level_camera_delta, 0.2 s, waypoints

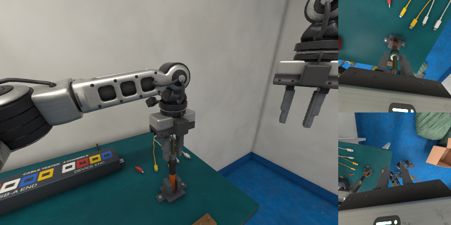R 275 119 284, 0 100 0, 82 0 -57, 30. L 9 241 329, 0 100 0, 84 0 54, 31. Base. Camera 386, 0 34 94, 100 0 0

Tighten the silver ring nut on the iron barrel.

L500500500500458500500
